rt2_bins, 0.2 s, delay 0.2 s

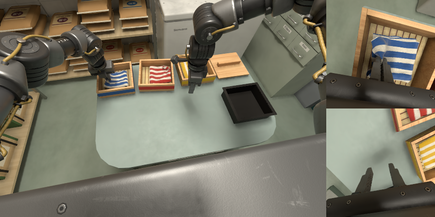R 500 -210 151, 0 -1 -100, 96 -26 0, 40. L 705 183 58, 20 0 -98, 0 -100 0, 3. Camera 115 -12 686, 48 -9 -87, -18 -98 0

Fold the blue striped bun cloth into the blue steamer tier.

0 128 128 128 128 128 128 162 128 128 124 128 128 128 255
